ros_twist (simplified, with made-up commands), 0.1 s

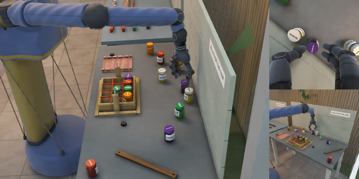R 976 -116 116, 7 3 -100, -82 56 -4, 52, tips 0 -38 177, 15 37 178, -15 36 178. Base. Camera 1214 -1734 1185, -25 78 -58, 96 27 -6

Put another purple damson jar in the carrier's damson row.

twist: {linear: {x: 0.025, y: 0.014, z: -0.003}, angular: {x: 0.01, y: -0.02, z: -0.10}}
gripper: {position: 0.052}
thumb: {thumb_x: 0.000, thumb_y: 0.000, thumb_z: 0.000}
index: {index_x: 0.000, index_y: 0.000, index_z: 0.000}
middle: {middle_x: 0.000, middle_y: 0.000, middle_z: 0.000}
cmd_vel: {linear: {x: 0.000, y: 0.000}, angular: {z: 0.00}}
